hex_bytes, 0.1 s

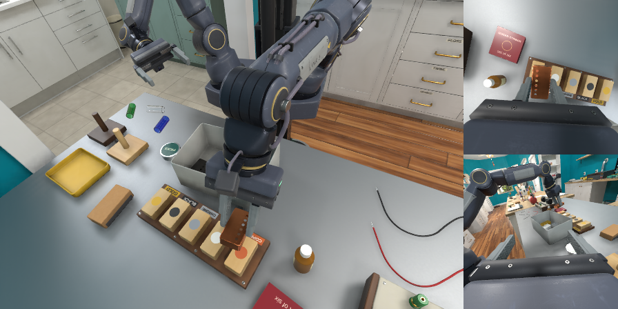R -218 325 636, 61 15 -77, -79 10 -61, 110. L -37 392 196, -19 93 -31, -91 -6 40, 37. Camera 502, -9 74 67, 99 12 0

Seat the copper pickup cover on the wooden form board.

8008008008008008000008127D38707C27A1884BD1
